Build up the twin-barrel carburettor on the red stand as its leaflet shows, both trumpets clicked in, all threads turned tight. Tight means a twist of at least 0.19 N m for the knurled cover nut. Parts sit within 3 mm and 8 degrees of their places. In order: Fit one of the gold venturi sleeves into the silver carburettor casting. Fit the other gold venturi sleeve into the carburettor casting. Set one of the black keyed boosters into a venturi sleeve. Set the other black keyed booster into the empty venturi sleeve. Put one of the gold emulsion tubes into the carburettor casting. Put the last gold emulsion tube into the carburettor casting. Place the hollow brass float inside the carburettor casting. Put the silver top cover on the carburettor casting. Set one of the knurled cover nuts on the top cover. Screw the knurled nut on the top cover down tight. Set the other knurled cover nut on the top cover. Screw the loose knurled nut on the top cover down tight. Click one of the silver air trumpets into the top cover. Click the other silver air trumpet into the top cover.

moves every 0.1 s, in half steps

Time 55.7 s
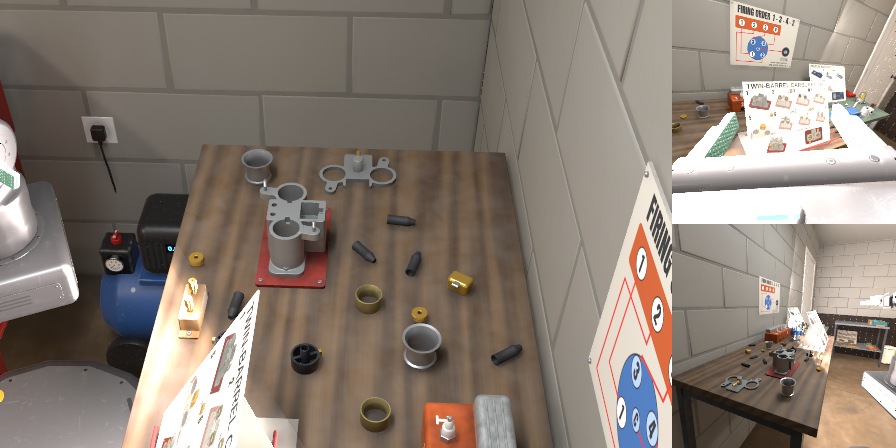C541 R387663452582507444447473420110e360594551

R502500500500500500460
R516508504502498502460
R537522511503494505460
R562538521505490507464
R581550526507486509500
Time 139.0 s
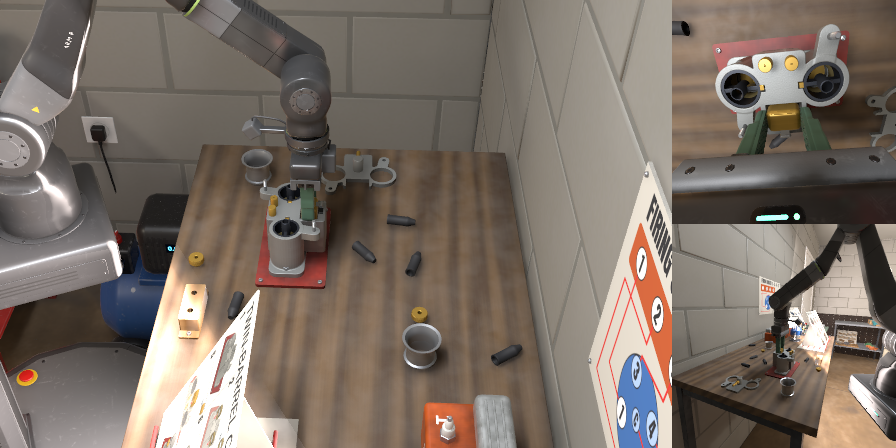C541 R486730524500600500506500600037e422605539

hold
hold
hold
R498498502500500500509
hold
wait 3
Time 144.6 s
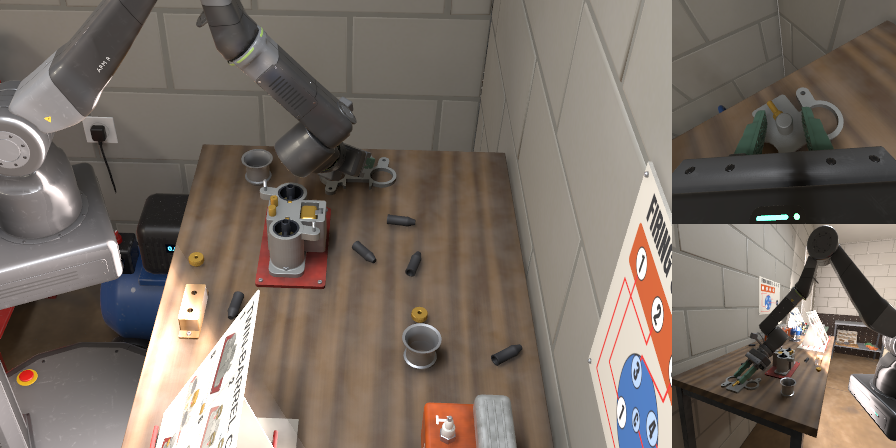C541 R509744577543560567584500446036e444623539

hold
hold
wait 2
R498472500
R501446496498506500500
R505442478495524503500
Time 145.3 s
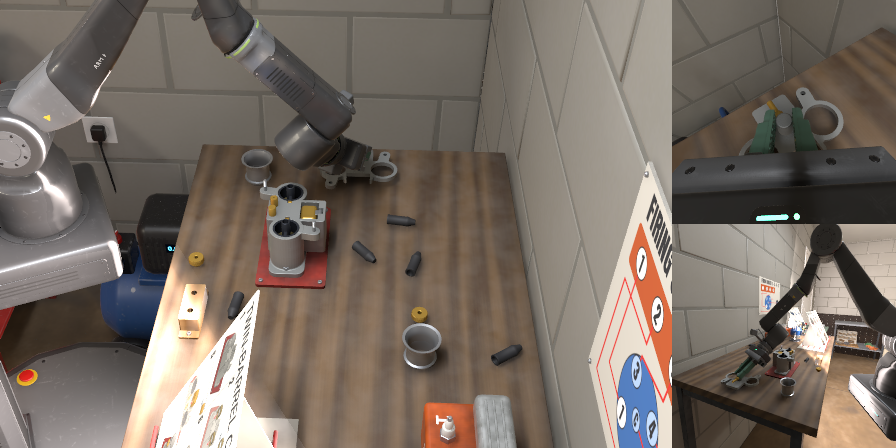C541 R509739577544561566583500444019e440619540

R508454461493544507500
R505464448493556507500
R500468441493558505500
R491468434494558503500
R483466431495560503500
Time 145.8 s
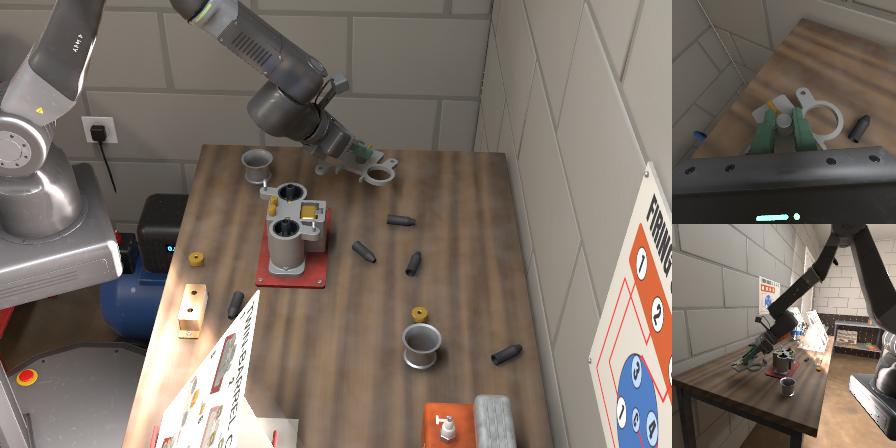C541 R510729563566567535548499412019e425607541

R476464428498560502500
R470462427498558500500
R463464430498556498500
R459466434499552496500
R453466433499550496500
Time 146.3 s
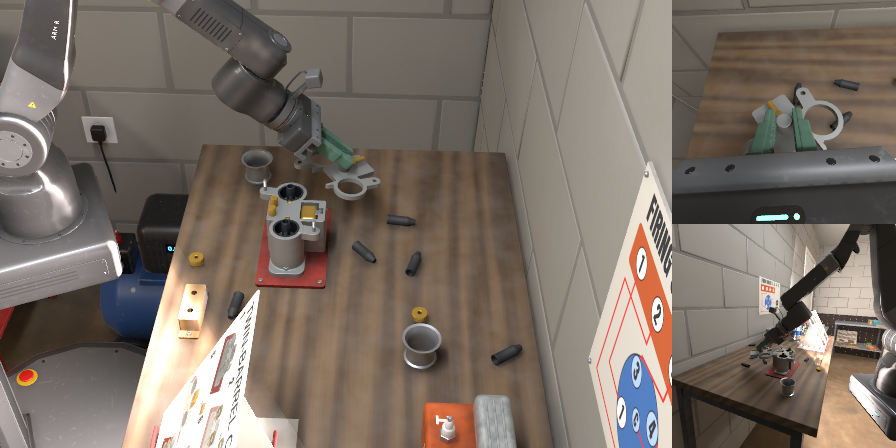C541 R502720544575566497497498400019e410599542

R447466434499550494500
R442468435499550494500
R440470439499546494500
R439480443499544492500
R442496449499538492500
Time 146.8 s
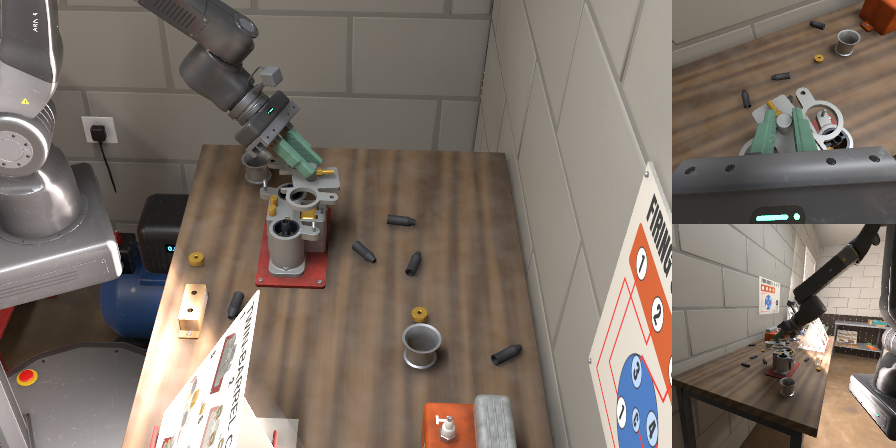C541 R487712527570562464455500411019e398595542

R466514471499524496500
R487526490
R498520500
R498508502
hold
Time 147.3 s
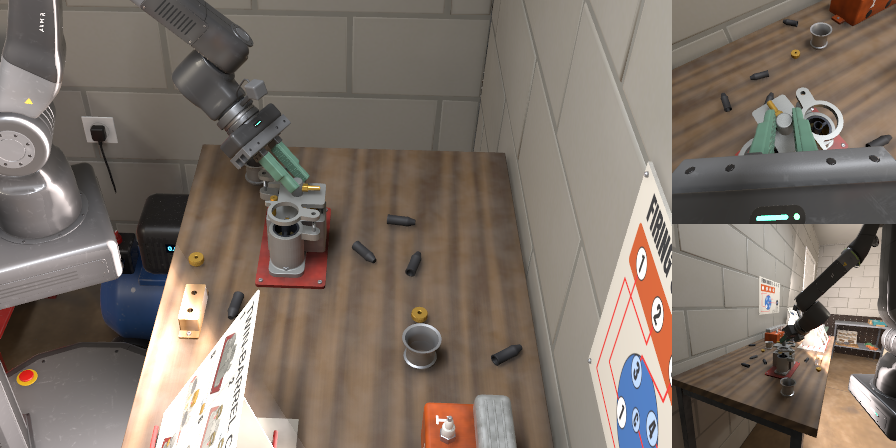C541 R483716523567560456445500416019e401596543

hold
hold
R500502500500500498500
R500506500
R500510500
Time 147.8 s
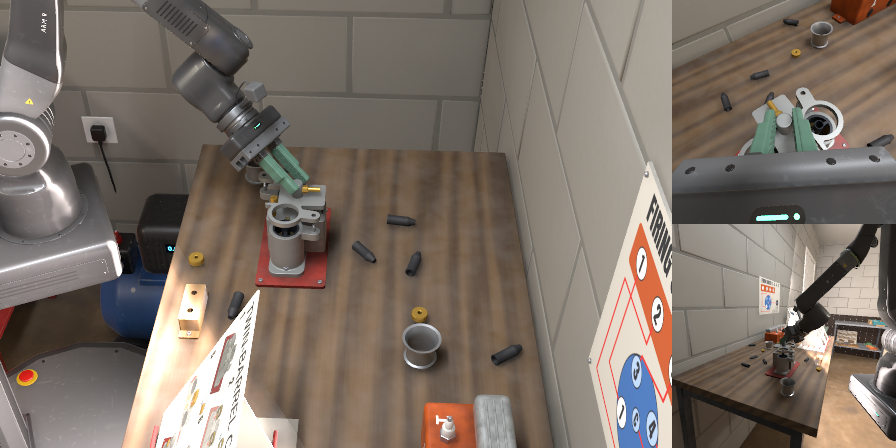C541 R483717523567560457446501416019e403597544

R498510500
R498510500
R498508500
R498510500
R498510500
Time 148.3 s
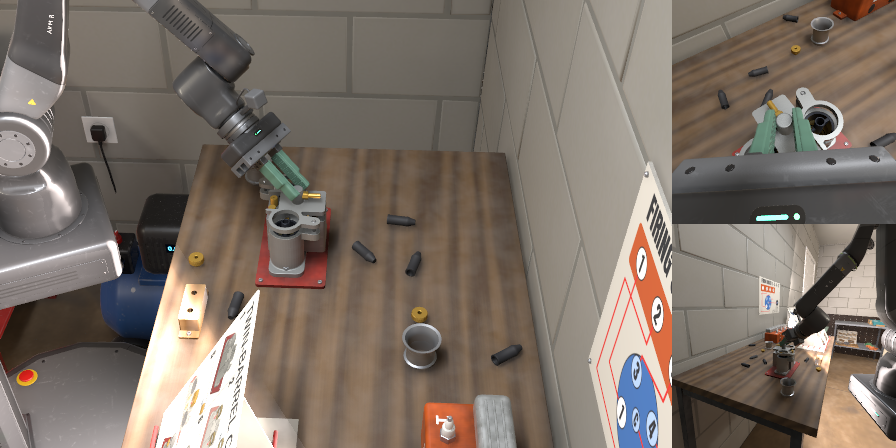C541 R483721523567560457446500416019e406598545

R498510502
R498508502
R498508500
R498508500
R498506500
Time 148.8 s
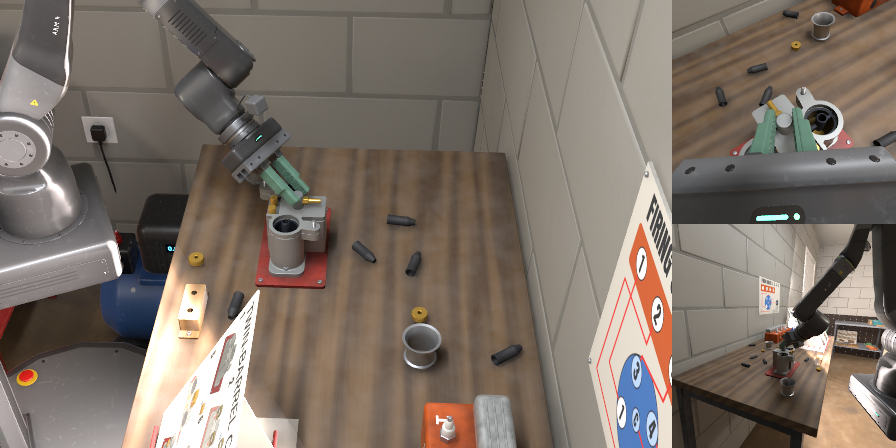C541 R483723523567560457446501416019e410599546

hold
hold
R498498500500500500511
hold
hold
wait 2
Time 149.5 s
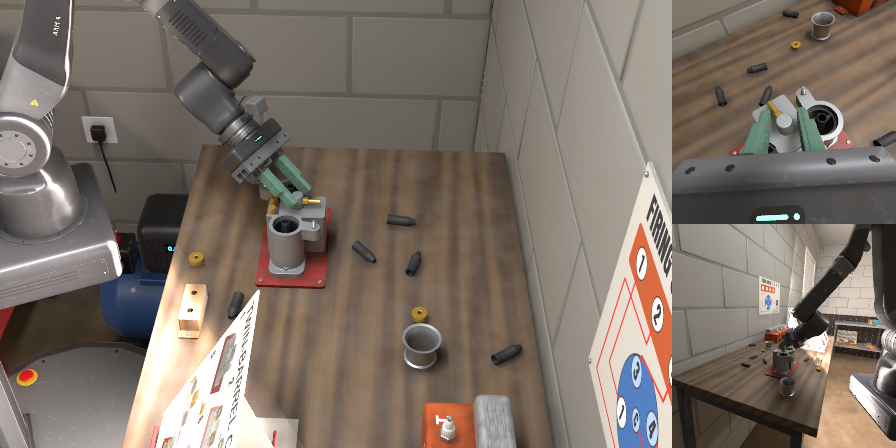C541 R483723523567560457446500416030e410600546

hold
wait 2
R498478500
R500454502498498500518
R505442505494486501500
R515446510489470505500
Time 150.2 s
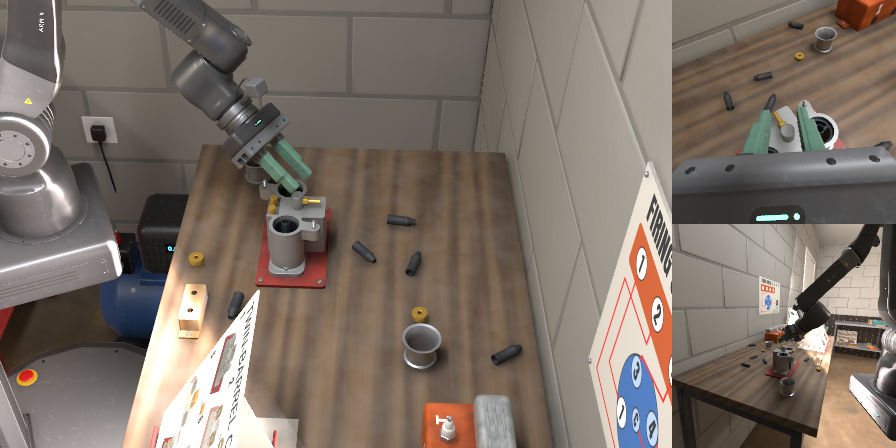C541 R484714524570559460452497412032e401596543

R518464517485456506500
R517484521481450507500
R511496524479448509500
R505498523478446511500
R497500522478446513500
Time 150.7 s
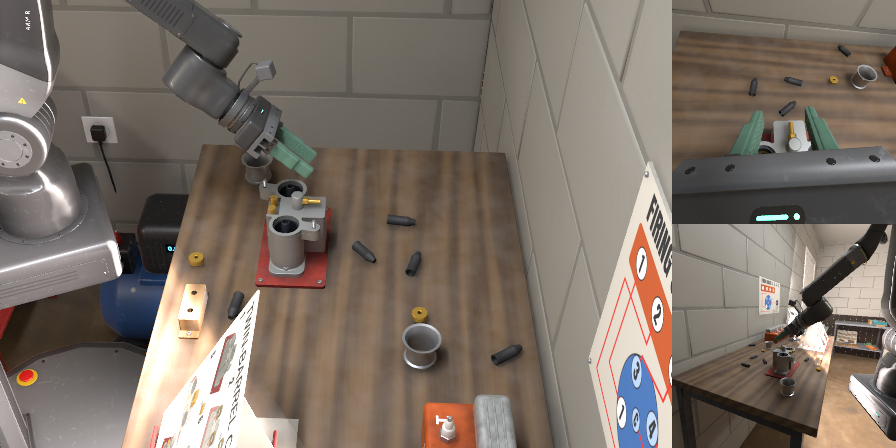C541 R487711529578561484498477403048e394594541

R491502521478448513500
R485504520478448513500
R479508517478448513500
R472510514476450515500
R466512511475450517500
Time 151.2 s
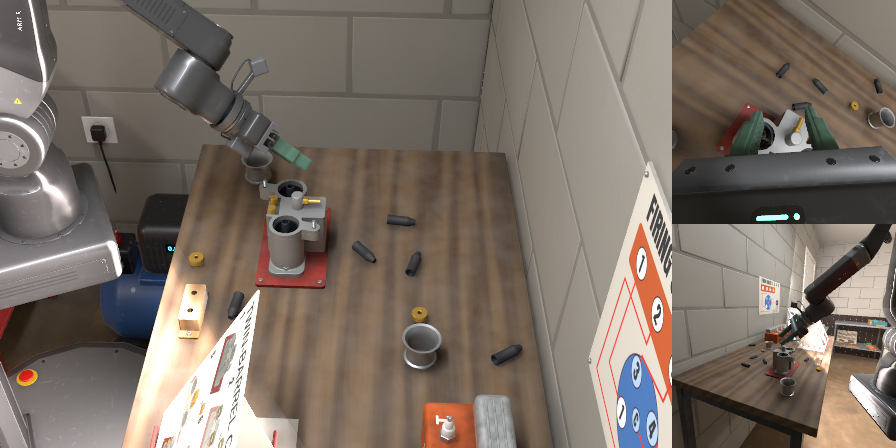C541 R482713534571570507546460421048e390593539

R463512507475452517500
R460514500477454517500
R458514496479458517500
R456512494479462517500
R453512489479460517500
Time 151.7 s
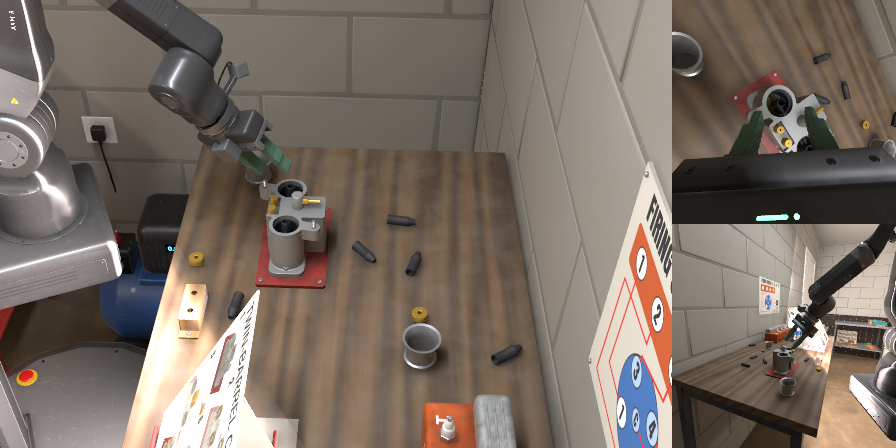C541 R471717533553583517579458456048e387592538

R450514485479458519500
R443512478477456521500
R437512473474454525500
R432512464474454527500
R431514458474456529500
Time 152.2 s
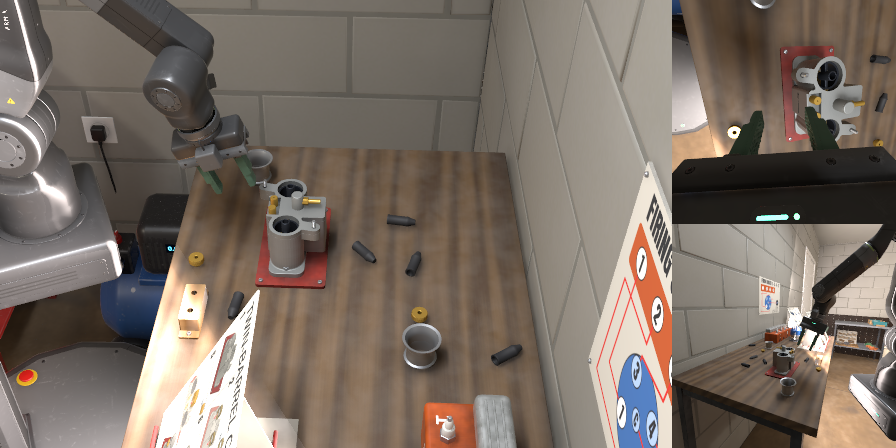C541 R454720526527595514596473502048e384592538

R432518454476458529500
R436524453478462529500
R446536456480468526500
R458546466485474520500
R473556480490484513500
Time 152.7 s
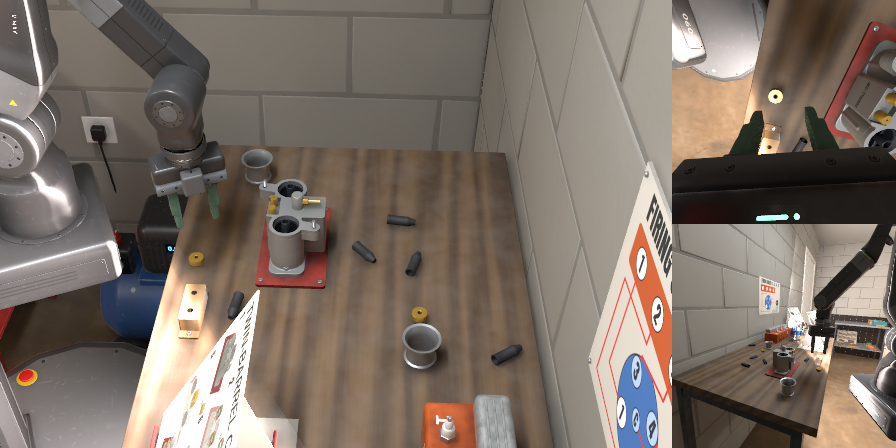C541 R440729515502600502594498534048e391593536

R483560490495492507500
R490554497
R494544499
R496524501
hold
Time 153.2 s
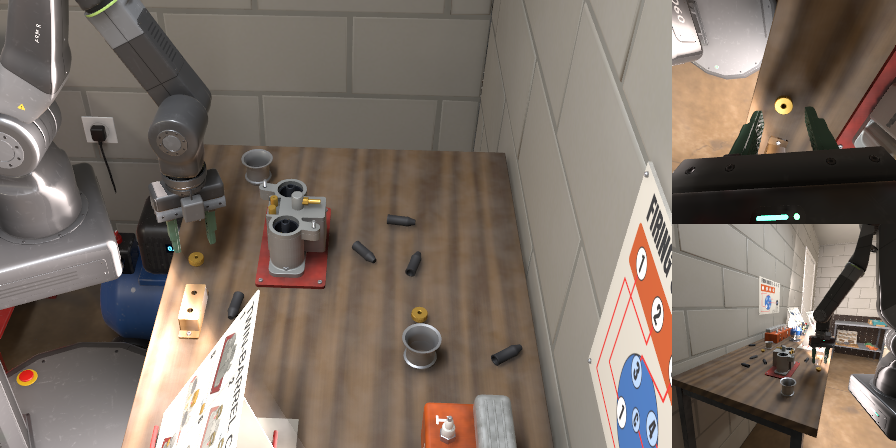C541 R438741514500600500593500536048e406598534

hold
R498514500
R498530500
R498536500
R498532502
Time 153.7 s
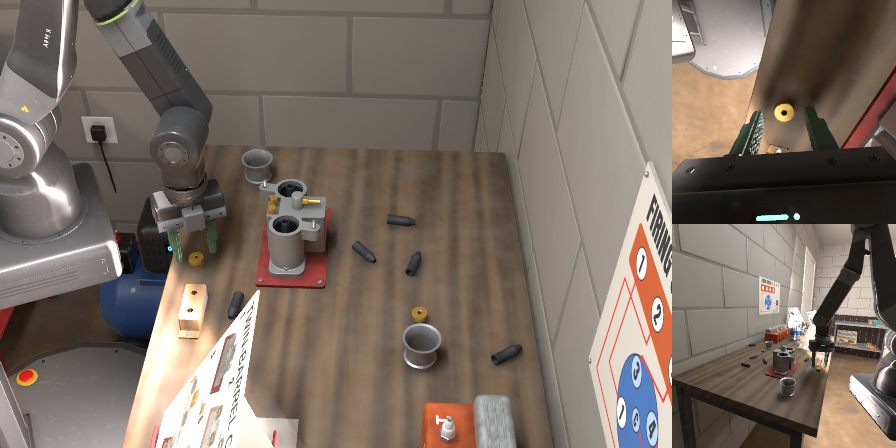C541 R438747514500600500593500536048e412600533

R498528502
R498522502
R498512500
hold
hold
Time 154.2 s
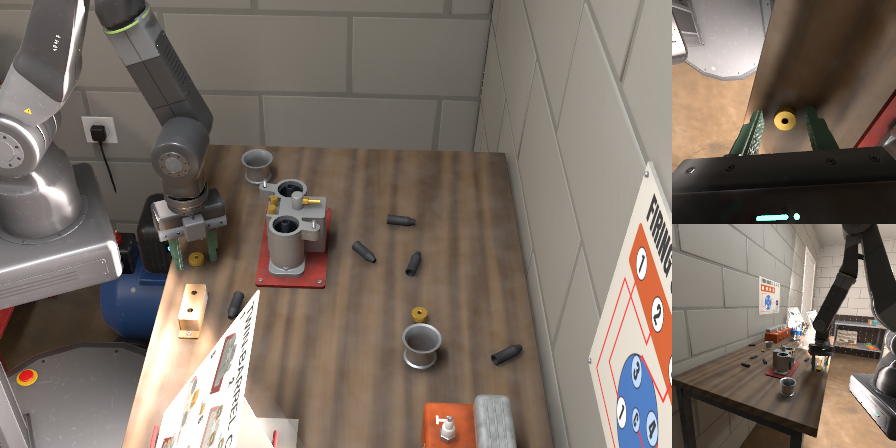C541 R438751514500600500593500536048e418603533

R500498502498500500460
R500498502498500500460
R498500502500500500460
hold
R500500500500500500461
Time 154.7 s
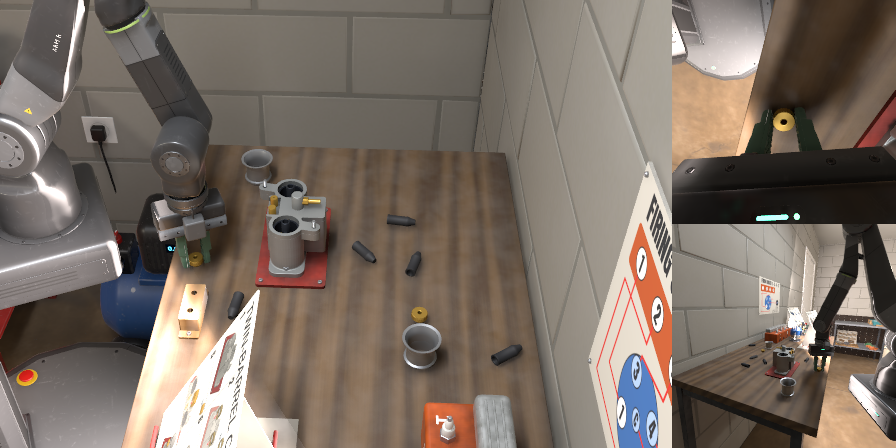C541 R438751514500600500593500536025e418603533

hold
hold
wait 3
R501482504500494500500
R507466509500484500500
R518460517500470498500
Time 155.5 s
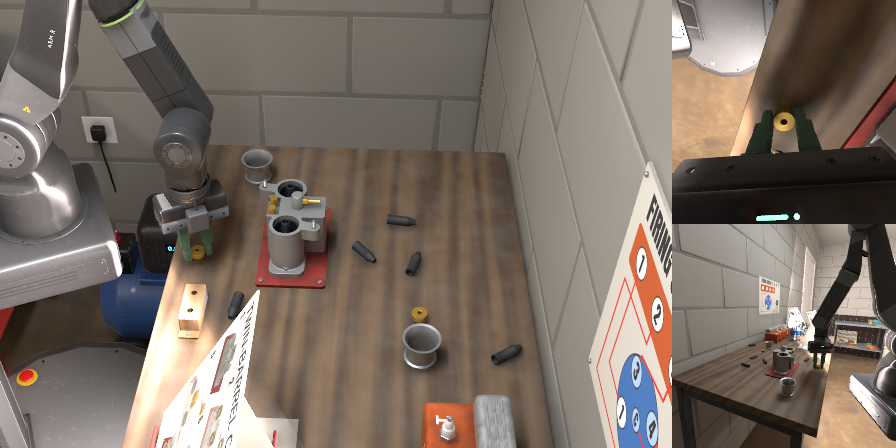C541 R439746515500600500590500544024e414601534

R527462524500456500500
R533462527500448500500
R534460529500444500500
R534460529500444500500
R534460531500444500500
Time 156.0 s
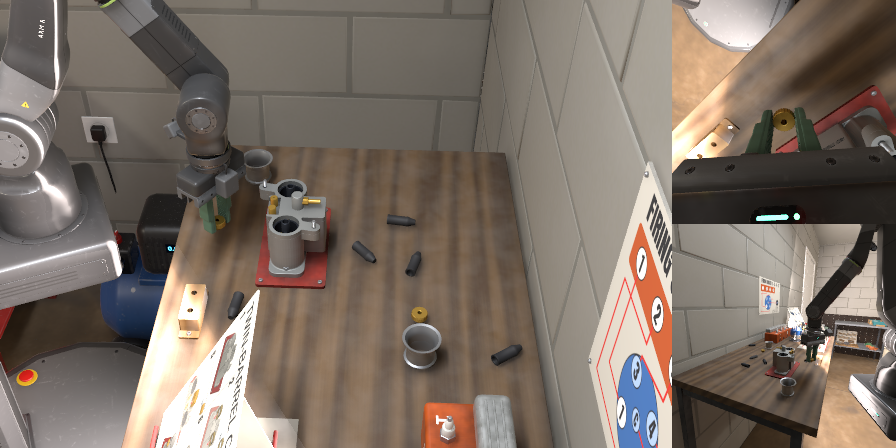C541 R448736523500600499558500581024e405597539

R536460531500444500500
R534460529500444500500
R533462527500448500500
R529466524500452500500
R527468524500454500500
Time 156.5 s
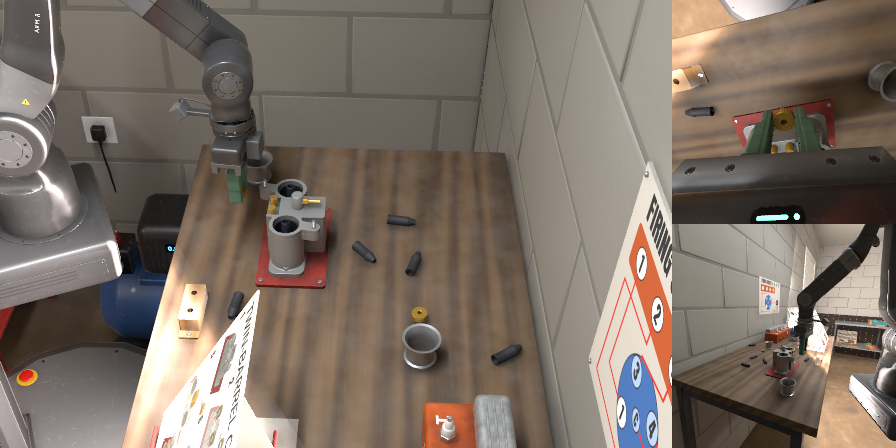C541 R457726530500600499512501599024e400596541

R527468522500456500500
R525470522500458500500
R525472522500458500500
R527478524500458500500
R525488522500458500500
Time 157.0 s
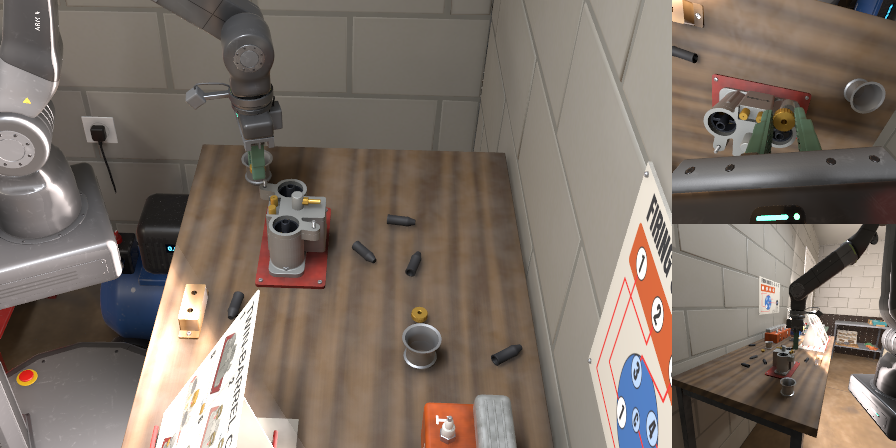C541 R465719536500600499472501596024e399595543

R516510514502472500500
R507526507502488500500
R500522500
R498508500
hold
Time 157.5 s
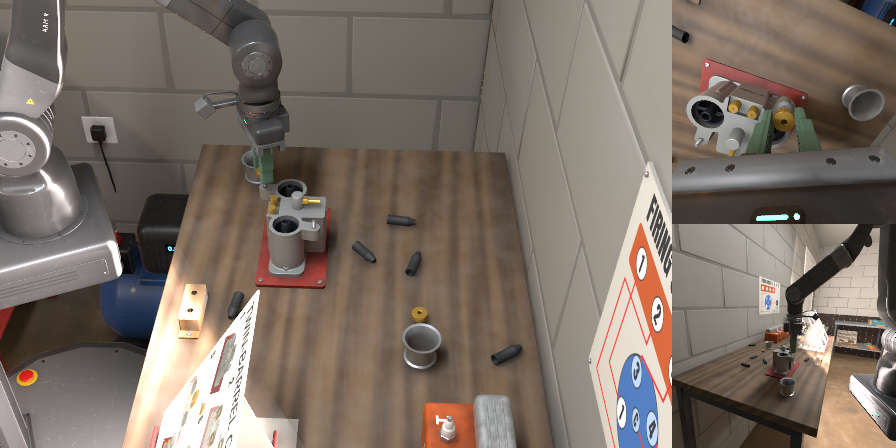C541 R467723537500600500463500593024e403597544

hold
R498500500
R498504500498500498500
R500508500
R500508502
R500508500
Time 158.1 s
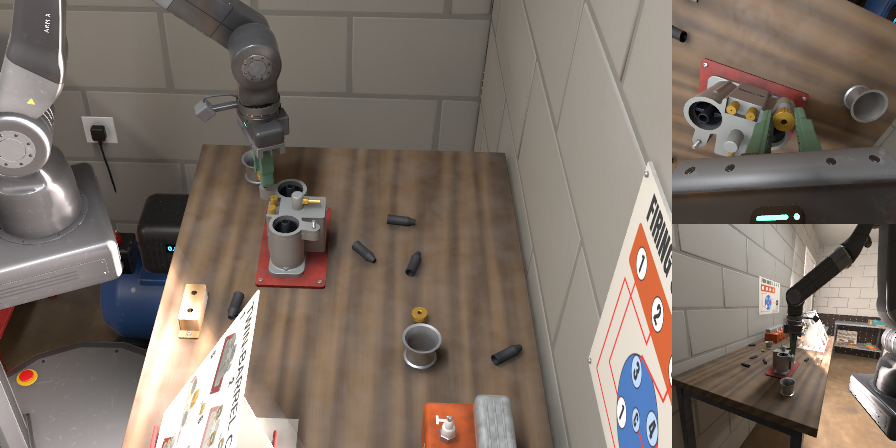C541 R467724537501600499464501593024e404597545

R498508500
R498508500
R498508500
R498508500
hold
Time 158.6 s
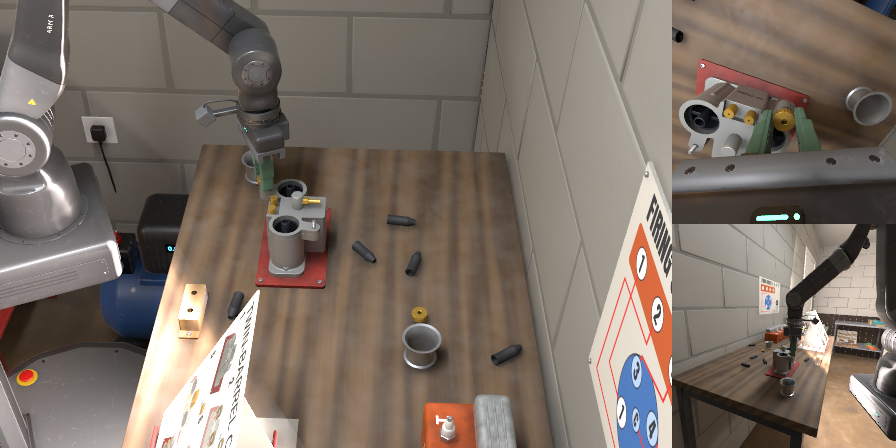C541 R467727537501600499464501593024e406598545

hold
R498500500500544500500
R498500500500588500500
R498500500500604500500
R498500500500604498500
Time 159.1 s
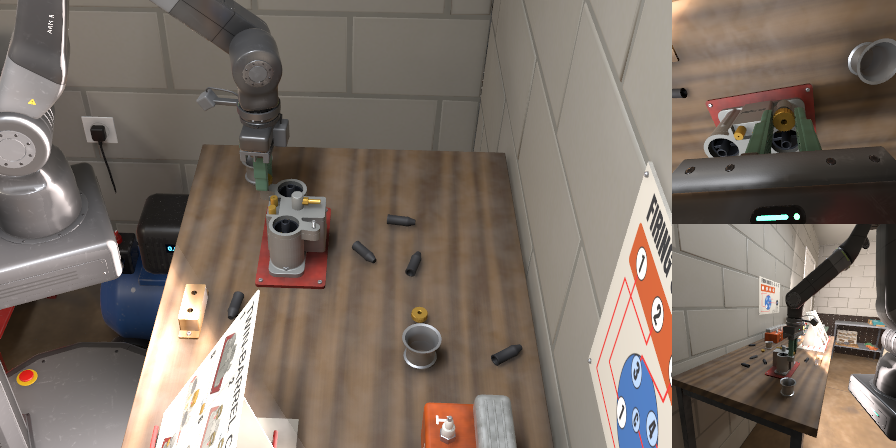C541 R467727537500600499523501597024e406598545

R498500500500606498500
R498500500500606500500
R498500498500606500500
R498500498500606498500
R498500498500604498500
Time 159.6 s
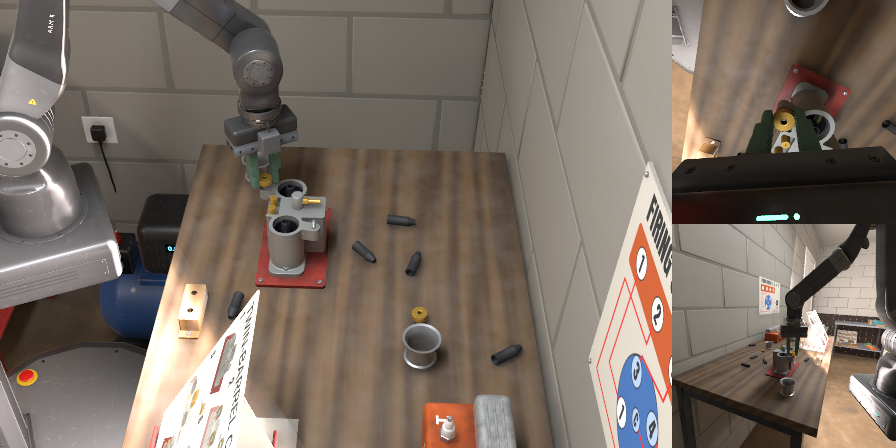C541 R467727538500600499594500534024e406598545

R498500498500604498500
R498500498500606498500
R496500497500606498500
R496500497500606498500
R496500497500606498500
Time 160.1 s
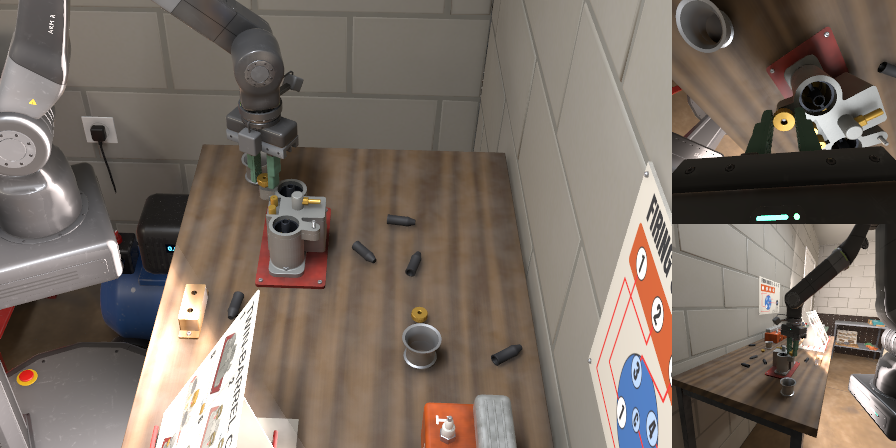C541 R467727538500600499581500441024e407598545

R496500497500606498500
R496502497500598498510
R494500497498562498509
hold
hold
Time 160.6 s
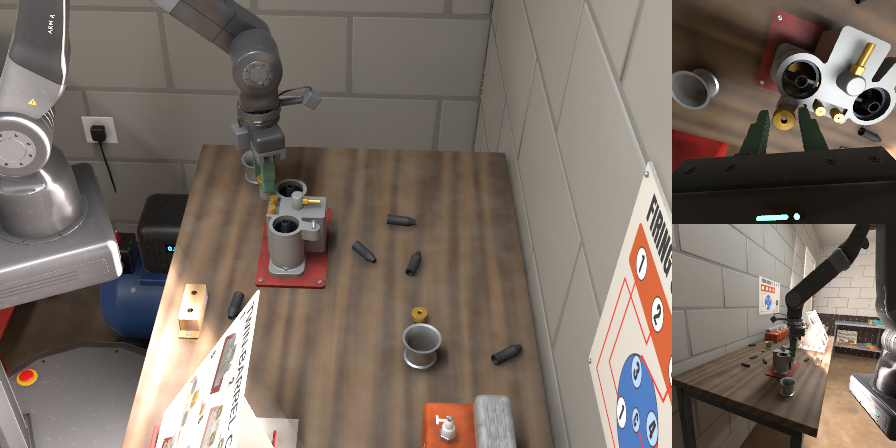C541 R467727537500600499536499407033e406598545

R498500500500500500500
hold
hold
hold
R498498500500452500500
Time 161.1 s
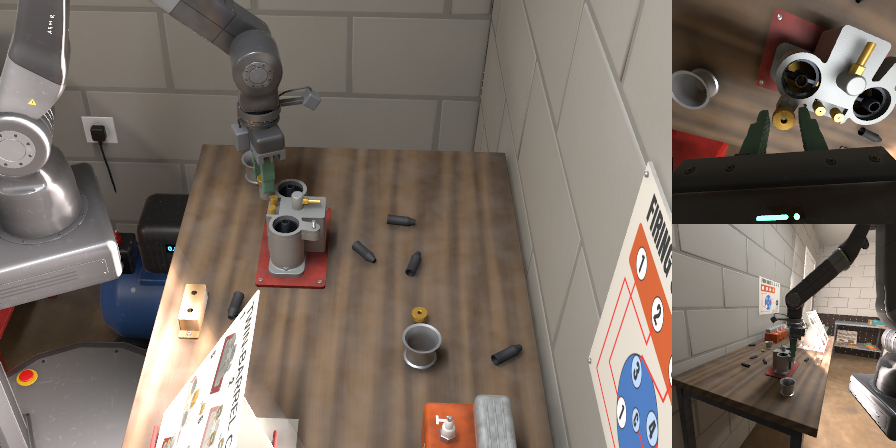C541 R467727537500600500540499408033e407598545

R500498500500406500500
R500498502500390500500
R498500502500388500500
R498500500500388500500
R498500500500388500500
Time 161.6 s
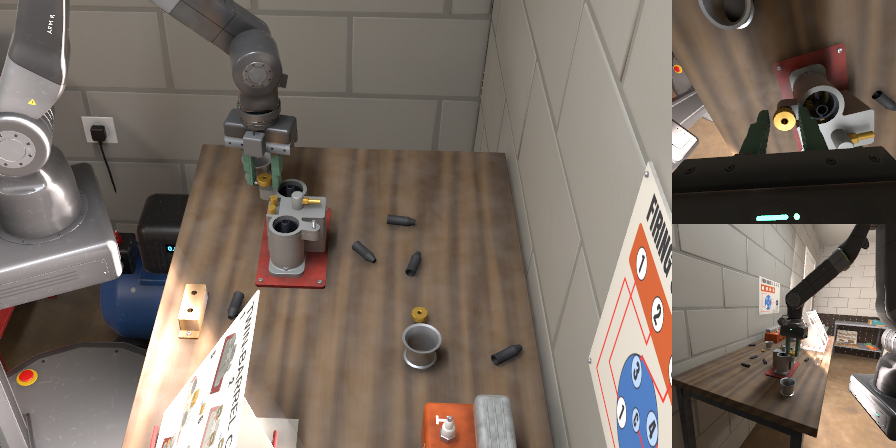C541 R467727537500600500599499487033e407598545

R498498500500388502500
R498498500500388502500
R500500500500388500500
R500500500500388500500
R498498500500388500500
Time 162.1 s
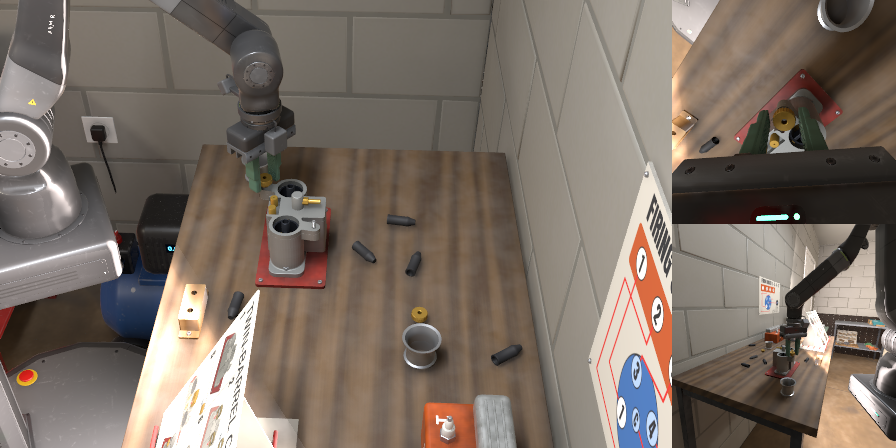C541 R467727537500600500561500579033e407598545

R498498500500388500500
R498498500500388500500
R498500500500388500500
R498500500500388500500
R498500502500388500500
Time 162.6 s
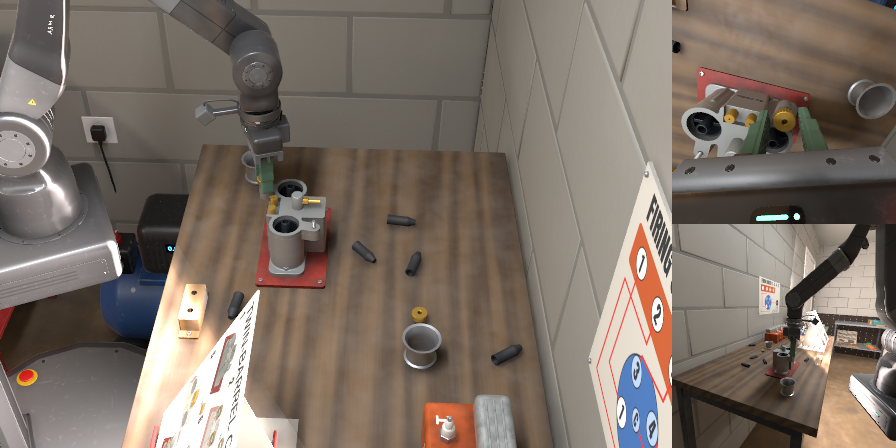C541 R467727537500600500462500593033e407598545

R500498502500388500500
R500498500500388500500
R498500500500388500500
R498500500500388500500
R498498500500386500500
